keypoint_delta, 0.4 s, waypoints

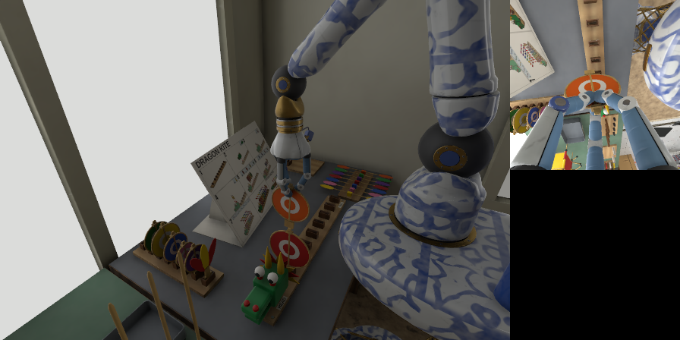R 76 352 564, 3 99 -11, 37 -11 -92, 1, tips 0 -8 146, 6 2 146, -9 6 148. Base. Camera 592, -2 46 89, 100 4 0

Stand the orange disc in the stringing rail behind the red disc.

R519552496507499493506499503t500508496i489496494m513492492
